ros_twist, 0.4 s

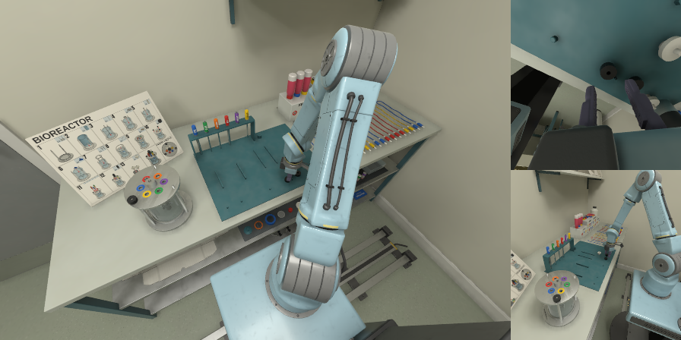R 384 -190 62, 0 0 -100, 73 -68 0, 39. Base. Camera 8 150 710, 56 -28 -78, -45 -89 0

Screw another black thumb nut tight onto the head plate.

twist: {linear: {x: -0.003, y: -0.020, z: -0.010}, angular: {x: 0.00, y: -0.02, z: 0.10}}
gripper: {position: 0.039}
cmd_vel: {linear: {x: 0.000, y: 0.000}, angular: {z: 0.000}}
